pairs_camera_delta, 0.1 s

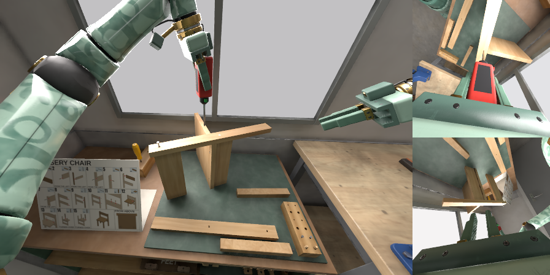R 309 -37 353, -71 33 62, -46 44 -77, 20. L -5 -161 408, 28 72 64, -31 -57 77, 42. Base. Head 16 37. Camera 648, 0 -80 -60

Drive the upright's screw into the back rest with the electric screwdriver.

R: position x=+0 y=+0 z=+0 | L: position x=-50 y=+4 z=-16 rotation rx=-0.1 ry=+5.5 rz=+4.4 grip=-10 | base forward=+0 left=+0 turn_left=+0.0
